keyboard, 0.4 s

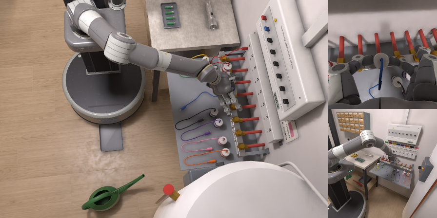R 439 1453 574, 68 73 -7, -6 -4 -100, 36, tips 0 -34 158, 30 94 176, 0 26 160, -30 108 170. Base. Camera 1597, 6 95 31, 100 -6 0

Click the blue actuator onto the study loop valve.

> z21 thumb 0 -9 6 index 0 18 -10 middle 0 13 4 ring 0 8 -6
